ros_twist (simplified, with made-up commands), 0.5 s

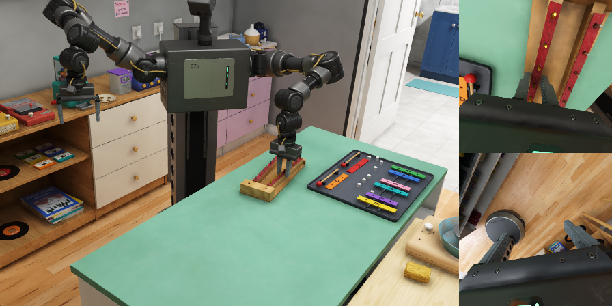R 350 -528 1027, 0 0 -100, 0 -100 0, 110. L 526 193 823, 0 0 -100, -76 -65 0, 23. Base. Camera 1994 -528 1688, -85 29 -44, 30 95 5

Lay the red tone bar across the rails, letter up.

right_twist: {linear: {x: 0.000, y: 0.000, z: 0.000}, angular: {x: 0.00, y: 0.00, z: 0.00}}
right_gripper: {position: 0.110}
left_twist: {linear: {x: -0.001, y: 0.004, z: 0.044}, angular: {x: 0.00, y: 0.00, z: 0.00}}
left_gripper: {position: 0.036}
cmd_vel: {linear: {x: 0.000, y: 0.000}, angular: {z: 0.000}}
